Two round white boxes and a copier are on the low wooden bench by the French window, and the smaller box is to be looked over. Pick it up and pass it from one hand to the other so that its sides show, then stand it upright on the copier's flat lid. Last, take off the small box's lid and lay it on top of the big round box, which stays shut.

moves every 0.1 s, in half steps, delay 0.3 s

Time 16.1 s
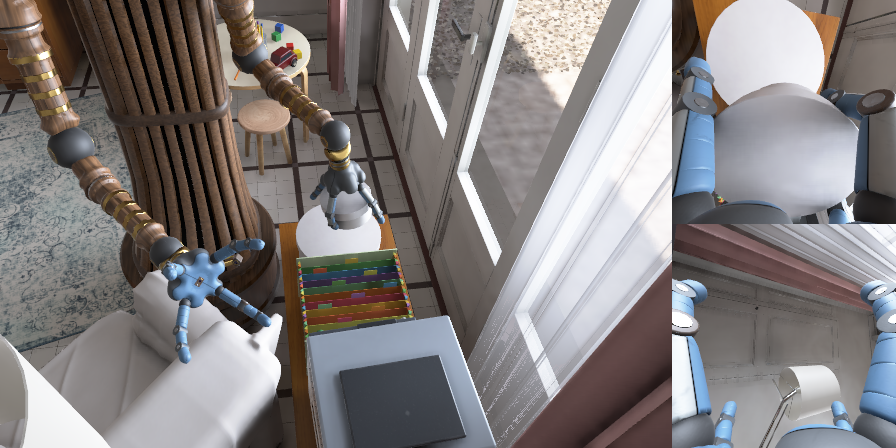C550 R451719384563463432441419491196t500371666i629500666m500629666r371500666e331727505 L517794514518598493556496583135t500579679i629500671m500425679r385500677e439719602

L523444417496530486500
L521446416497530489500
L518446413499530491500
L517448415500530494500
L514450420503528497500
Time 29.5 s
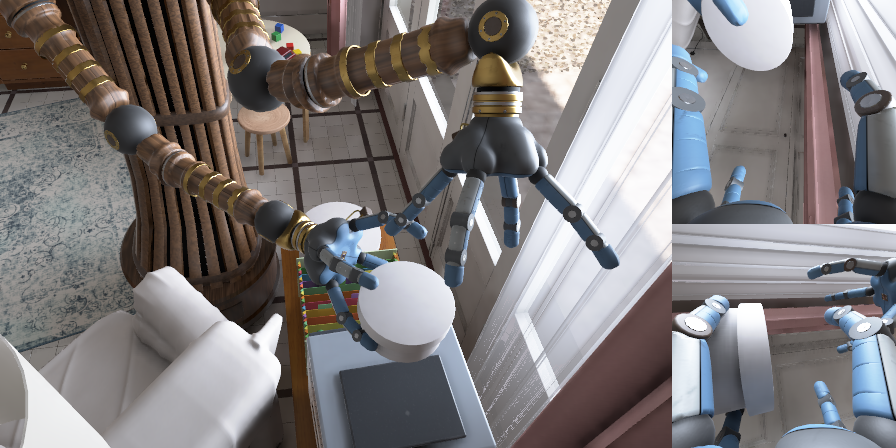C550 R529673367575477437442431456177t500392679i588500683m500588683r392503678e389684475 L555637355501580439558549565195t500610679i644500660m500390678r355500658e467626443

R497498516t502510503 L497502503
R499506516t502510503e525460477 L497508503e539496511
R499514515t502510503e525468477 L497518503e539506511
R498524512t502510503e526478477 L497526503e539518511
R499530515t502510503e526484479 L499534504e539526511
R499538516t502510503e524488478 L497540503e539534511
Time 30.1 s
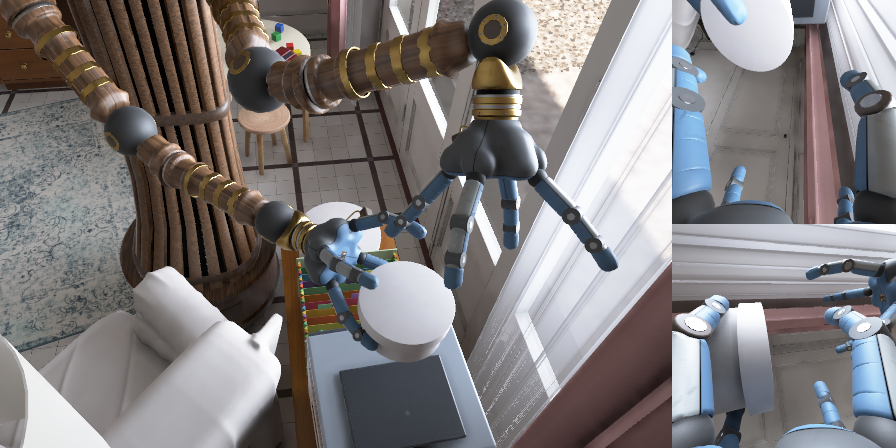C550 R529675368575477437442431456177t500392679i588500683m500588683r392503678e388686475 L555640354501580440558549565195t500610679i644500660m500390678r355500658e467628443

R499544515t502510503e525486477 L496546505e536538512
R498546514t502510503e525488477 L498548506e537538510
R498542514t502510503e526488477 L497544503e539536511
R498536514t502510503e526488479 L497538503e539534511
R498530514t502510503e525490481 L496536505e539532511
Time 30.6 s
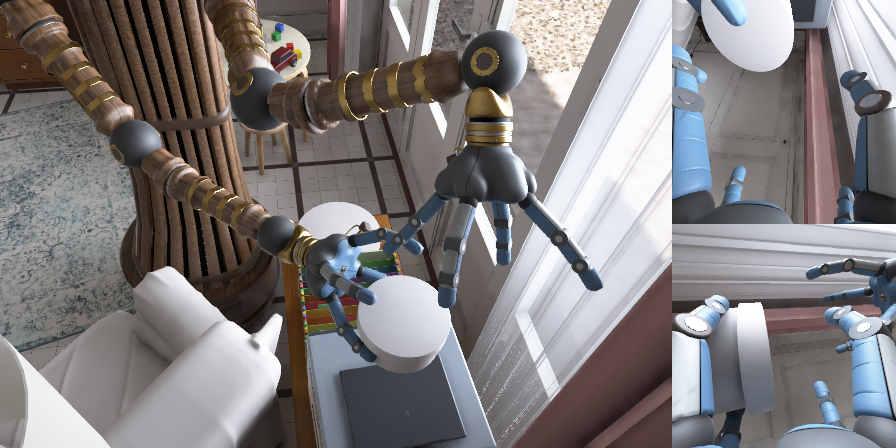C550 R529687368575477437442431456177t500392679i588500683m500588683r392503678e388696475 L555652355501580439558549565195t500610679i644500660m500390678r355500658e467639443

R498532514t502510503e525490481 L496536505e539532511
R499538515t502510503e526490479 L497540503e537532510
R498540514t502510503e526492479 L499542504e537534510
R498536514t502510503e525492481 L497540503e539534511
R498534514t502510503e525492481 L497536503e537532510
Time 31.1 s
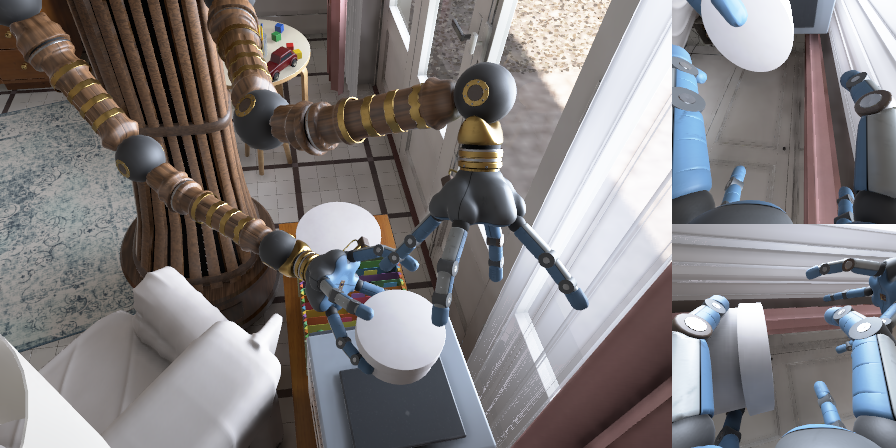C550 R529698368575477438442431456177t500392679i588500683m500588683r392503678e389707474 L555663355501580440558549565195t500610679i644500660m500390678r355500658e467650443

R498536514t502510503e525492481 L496538505e537534510
R498536514t502510503e525492481 L496538505e537534510
R498534514t502510503e525492481 L497538503e537534510
R498534514t502510503e523492480 L497536503e537532510
R498534512t502510503e523492480 L497536503e535532509
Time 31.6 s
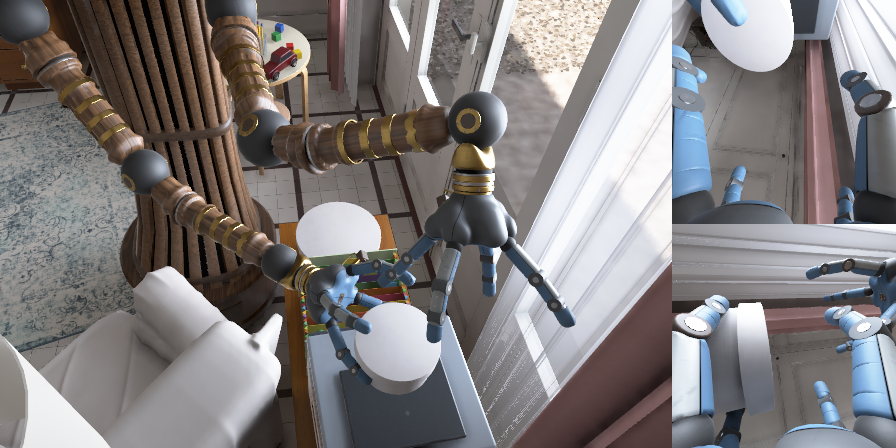C550 R529710367575477438442431456177t500392679i588500683m500588683r392503678e389718474 L555674355501580440558549565195t500610679i644500660m500390678r355500658e467661443

R498536512t502510503e525494481 L497540503e535534509
R498536512t502510503e523496482 L497540503e535534509
R498538514t502510503e523498482 L499540504e535536509
R496538511t502510503e522496484 L497538503e535536509
R496538511t502510503e522496484 L497538503e535536509
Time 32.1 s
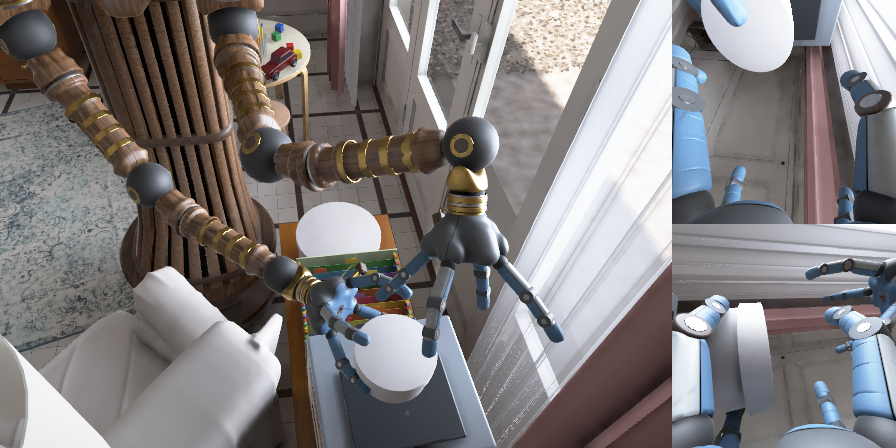C550 R529720368575477438442431456177t500392679i588500683m500588683r392503678e389729474 L555685354501580440558549565195t500610679i644500660m500390678r355500658e467672443

R498534514t502510503e523496482 L496538505e533536509
R498534512t502510503e523494482 L498538506e533534509
R498536512t502510503e523496482 L497538503e533534509
R498538512500500500500t502510503e520498483 L497540503e533536509
R496536511t502510503e520500483 L497540503e532538511
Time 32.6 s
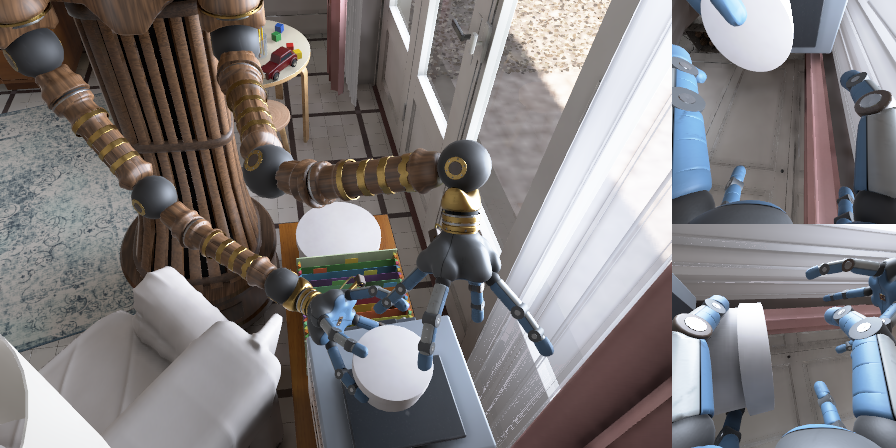C550 R529732368575477438442431456177t500392679i588500683m500588683r392503678e389739474 L555696355501580439558549565195t500610679i644500660m500390678r355500658e468683443

R496536511t502510503e520498483 L497538503500500500500e532536511
R496534511t502510503e522498484 L497536503e532534511
R496530511t502510503e521500486 L497532503e533532509
R498522512t502510503e520502485 L497526503e533528509
R498514512t502510503e520490485 L499516504e533518509
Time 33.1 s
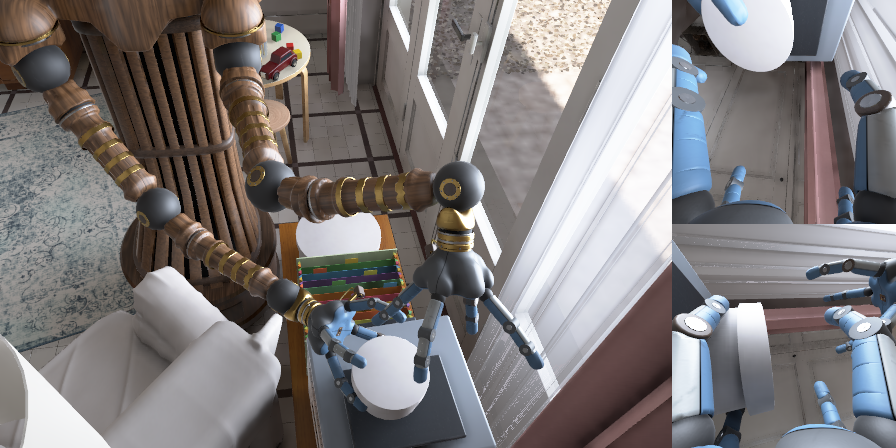C550 R529743367575477437442431456177t500392679i588500683m500588683r392503678e389750474 L555707355501580440558549565195t500610679i644500660m500390678r355500658e468694443

R498506512t502510503e520474485 L499508504
R498498512t502510503
Rt502510503
Rt502510503
Rt502510503
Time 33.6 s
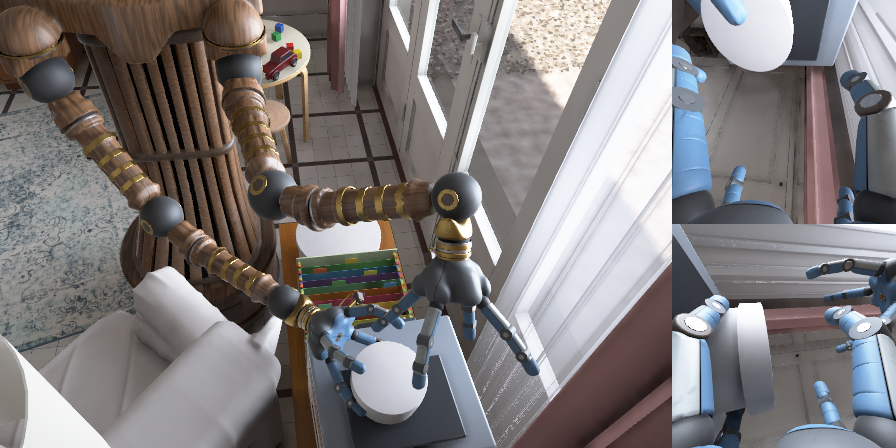C550 R529747368575477437442431456177t500392679i588500683m500588683r392503678e389756474 L555711355501580440558549565195t500610679i644500660m500390678r355500658e468698443

Rt502510503 L497500503
R498500512t502510503r515491504
R498504512t502510503
R496508511t502510503
R496508511t502510503
R496508511t502510503
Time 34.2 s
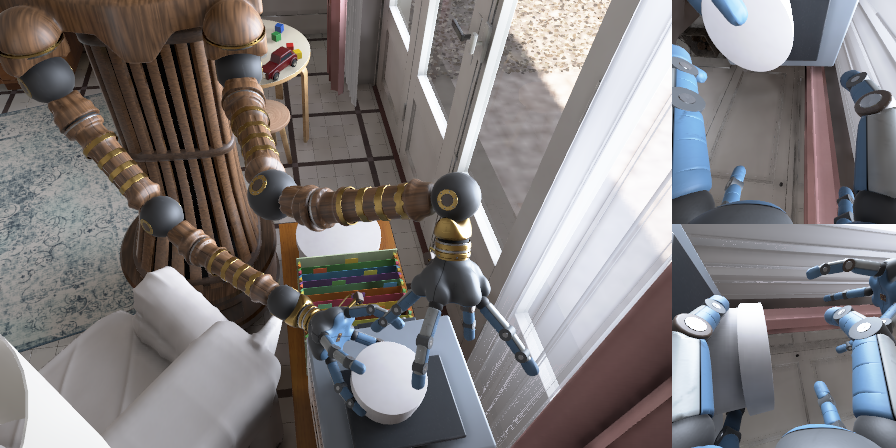C550 R529748368575477437442431456177t500392679i588500683m500588683r392503678e389756474 L555711355501580440558549565195t500610679i644500660m500390678r355500658e468699443

R496506511t502510503
R496506511t502510503
R496508511t502510503
R497508509t502510503
R497508509t502510503
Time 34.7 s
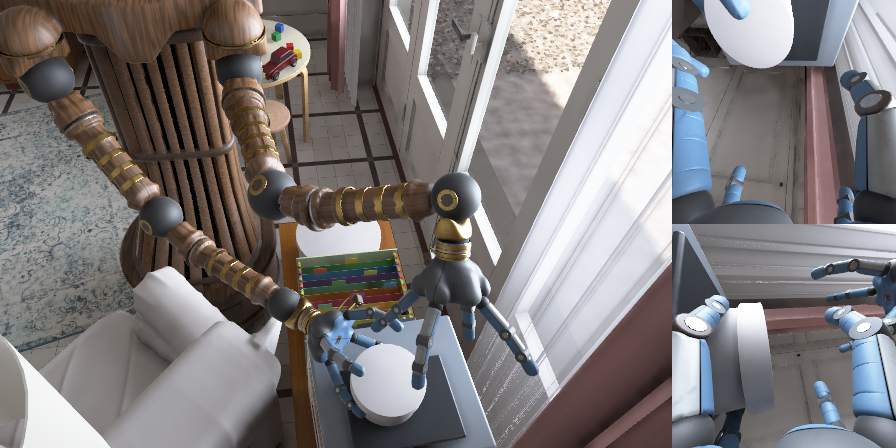C550 R529751368575477437442431456177t500392679i588500683m500588683r392503678e389756474 L555711355501580440558549565195t500610679i644500660m500390678r355500658e468699443

R496510511500500500500t502510503
R494514511t502509503
R497496509t502509502 L497500503
Rt502508502
R496496511t502508502
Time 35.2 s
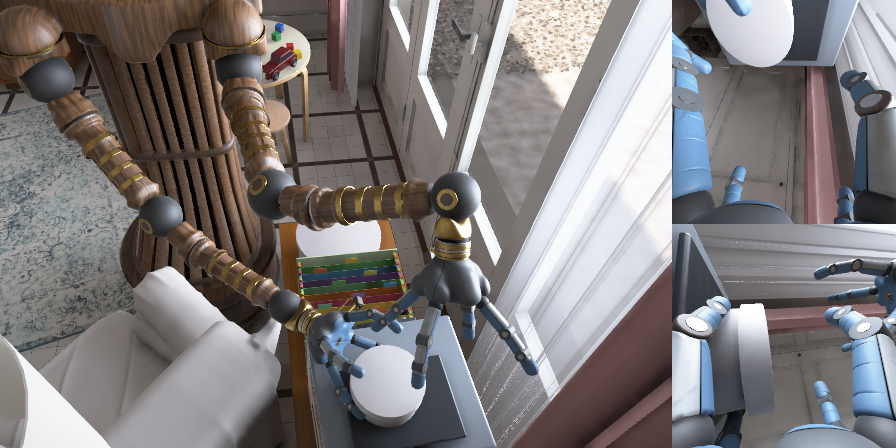C550 R529752368574476438441432456174t500394680i588500683m500588683r393505679e389755473 L555711355501580440558549565195t500610679i644500660m500390678r355500658e468699443

Rt502508502
Rt502508503
Rt502509503
Rt502509503 Lt500501500m500498500
Rt502509502 Lt500508495i501500498m500491496r502500501
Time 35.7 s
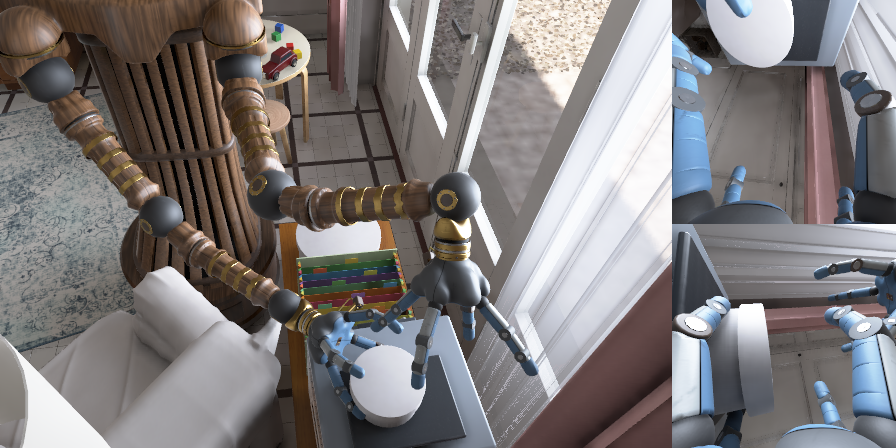C550 R529752368574477437442431456176t500393680i588500683m500588683r392504679e389755473 L555711355501580440558549565195t500610679i644500660m500390678r355500658e468699443

Rt502509502 Lt500518488i498500500m500481490r504500503
Rt502509502 Lt500523483i496500501m500476485r506500503
Rt502509503 Lt500521485m500479487r505500503
Rt502509503 Li499500498m500487491
Rt502509503 Lt500503496r501500500
Rt502509503
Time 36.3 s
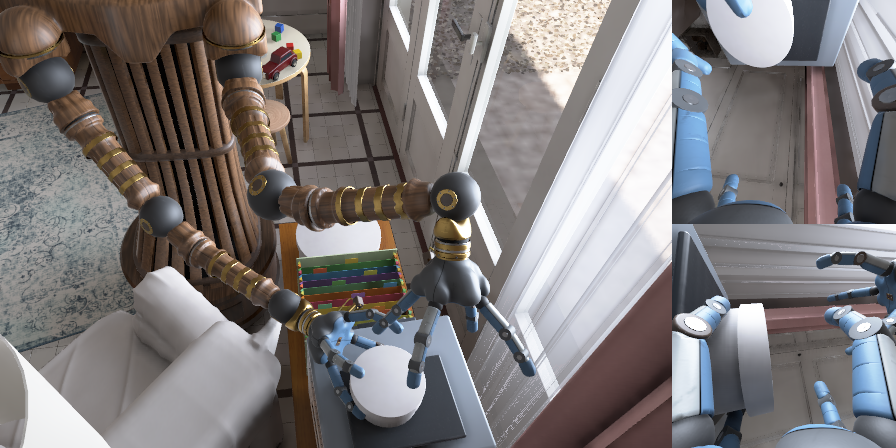C550 R529752368574477437442431456176t500393679i588500683m500588683r392504678e389755473 L555711355501580440558549565195t500633663i638500664m500367666r361500661e468699443

Rt502509502
Rt501504501r507496502 L497500503499498502500
Rt500500499r500500501 L496502501499496504500
Rt500499500i501500500m500501500r499500500 L493502496498492506500
Rt500498500i502500500m500502500r499499500 L490504492497486509500
Rt500498500i503500500m500503500r499499500 L487504489495480515500
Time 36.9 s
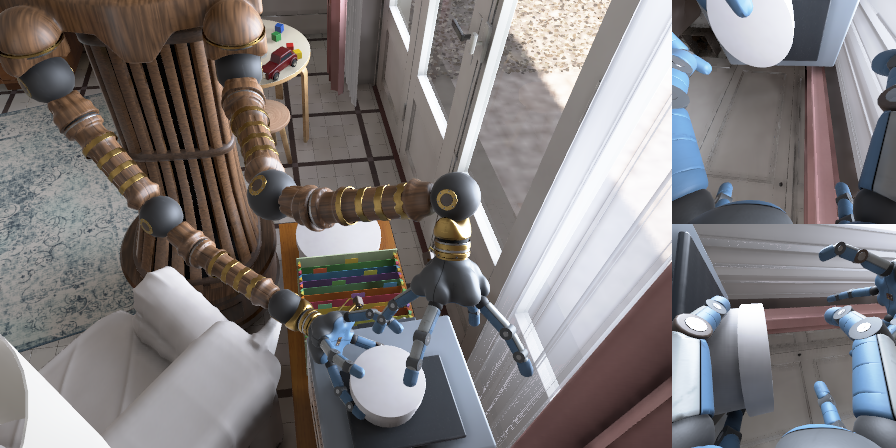C550 R529752368574477437442431456176t500393679i588500683m500588683r392504678e389755473 L555711355501580439557550566195t500636659i638500662m500362662r362500662e468699443

Rt500497500i504500500m500504500r498499499 L486506485494476519500
Rt500493498i516500498m500515498r492497496 L486506485493474521500
Rt500488494i524500493m500523493r486495491 L484508484493474521500
Rt500486491i527500489m500526489r485496490 L485508482494474519500
Rt500491494i519500491m500519490r492498494 L483508482494474519500
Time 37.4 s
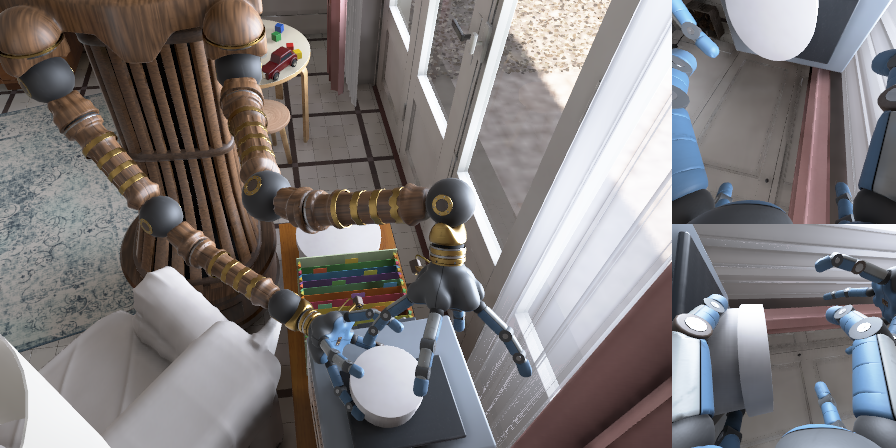C550 R529752368574477437442431456183t500389679i591500683m500592683r388505678e389755473 L552713351501577436537559572195t500636659i638500662m500362662r362500662e464699442

Ri511500494m500512493r498499499 L482508484493474521500
Rt500502500i505500497r502500502 L484508486493474521500e504500501
Rt500502500m500503498 L483510488496474520500e502498501
Rt500502500 L480516491498474520500
L475524494501476523500
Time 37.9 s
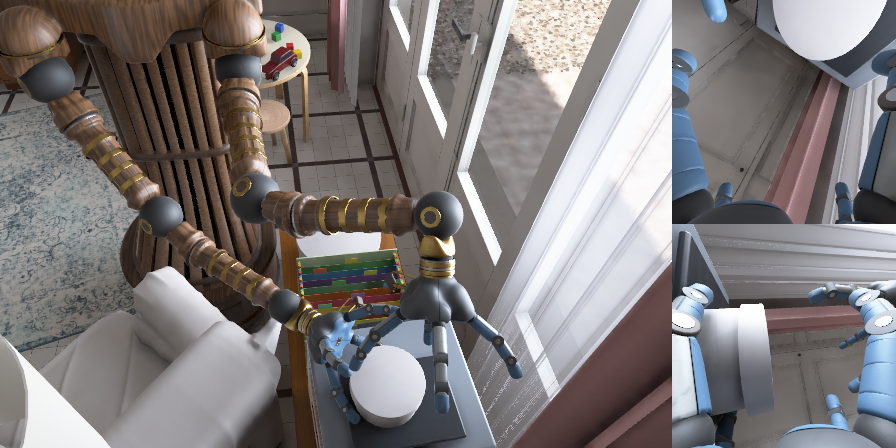C550 R529752368574477437442431457196t500375671i621500672m500621672r375500669e389755473 L549715345502573432505568573195t500636659i638500662m500362662r362500662e457699440

R496496511i501500500r501500500 L473532499505478525500
L469536505506480525500
R496494511 L466540508508482526500
L465542510508482526500
L465542510508482526500
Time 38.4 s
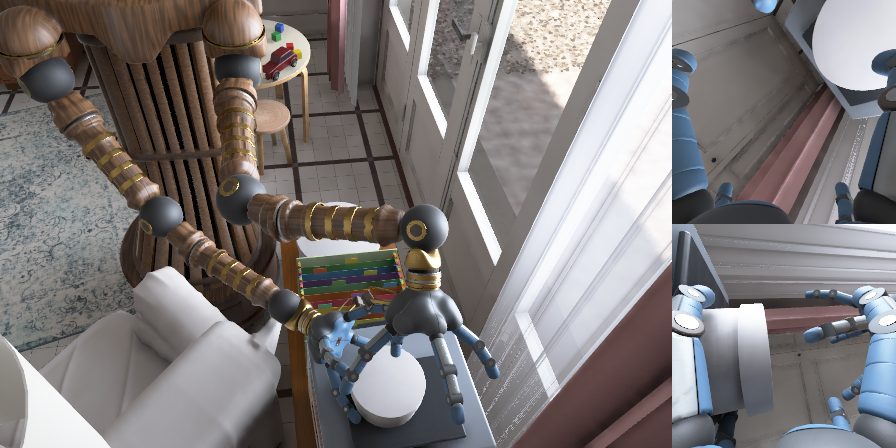C550 R529752368574477437442431457196t500377671i623500671m500622671r377500671e389756473 L543722343501574432472565570195t500636659i638500662m500362662r362500662e450700439

L470538509508482526500e520504502
L474532508508486521500e522500503
R496494511 L479524508505490516500
L484518505503492509500
L491510503503496505500
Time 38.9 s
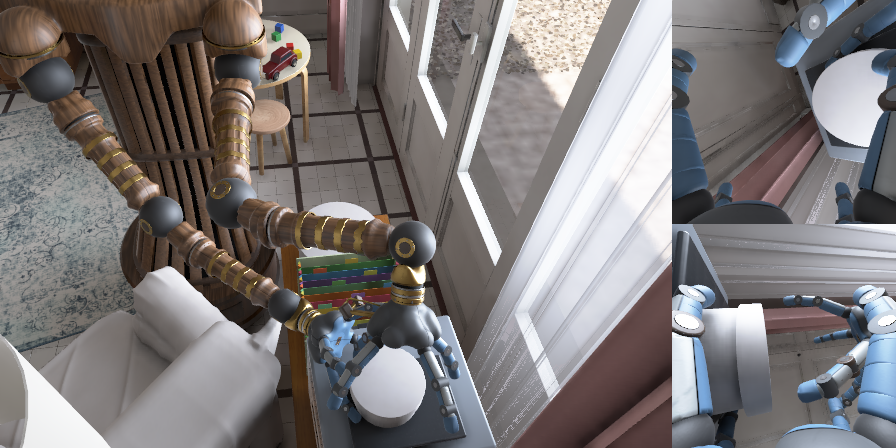C550 R529751368574477437442431456196t500377671i623500671m500622671r378500671e389756473 L534733345494578437445550567195t500636659i638500662m500362662r362500662e446701439

hold
R499498510
hold
hold
R494498511t500506504i493500504m500495503r504500503 L497506503
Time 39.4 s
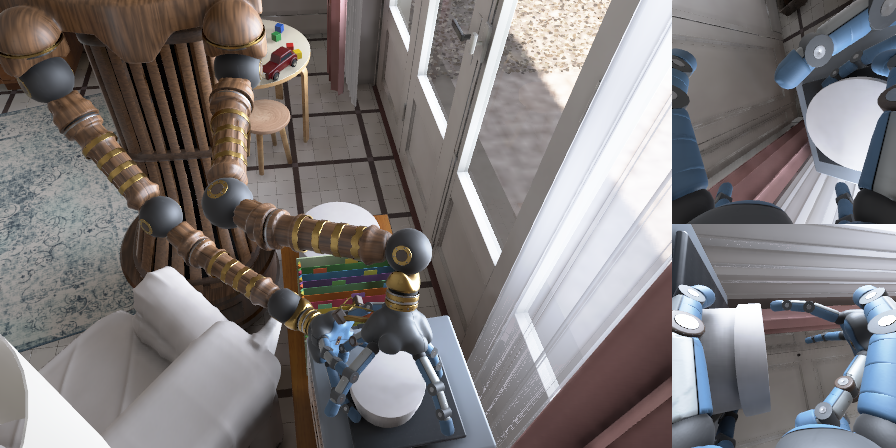C550 R529751368574477437442431456196t500377671i623500671m500622671r378500671e389755473 L531737345491579439438544565195t500636659i638500662m500362662r362500662e445702439

R494498511t500512508i487500508m500490507r510500507 L497516501
R495498509t500512507i487500507m500489507r511500507 L498528499
Rt500509505i494500503m500490506r511500506 L498534499t500497503i496500502m500504502r503500502
R495498509t500501500i496500502m500495503r505500503 L497534501t500491508i490500505m500510505r510500505
Rt500495497m500499500r502500500 L497528503t500488511i487500508m500513508r513500508
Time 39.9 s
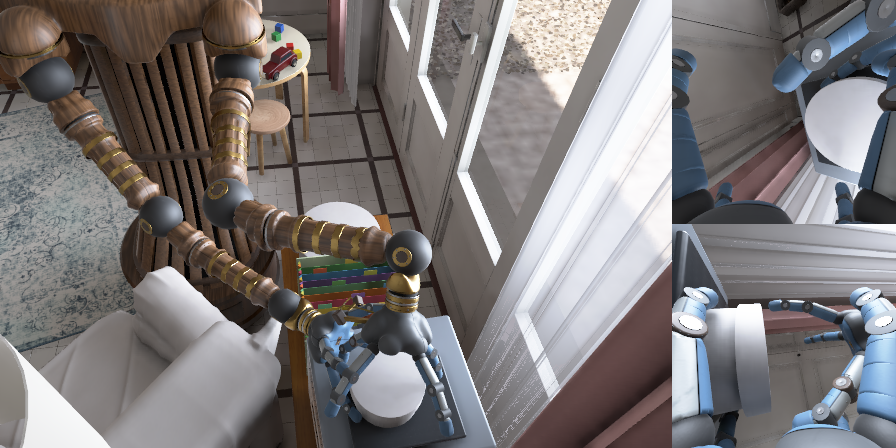C550 R529751368574477437442431456196t500385676i615500676m500617675r383500675e389755473 L531739345491579439438544565195t500636659i638500662m500362662r362500662e445704439

Rt500499498i493500502m500494501r507499502 L497518503t500490509i488500508m500512508r512500508
Rt500504501i487500504m500488503r513499504 L497510503t500491507i490500507m500510507r510500507
Rt500508503i486500504m500487504r514499505 Lt500492506i493500505m500508505r502500501
Rt500508504i487500503m500486504r519499505 Lt500502499i497500502m500503502r504501502
Rt500510504i492500500m500493501r514499503 Lt500500498i494500502m500506502r509502504
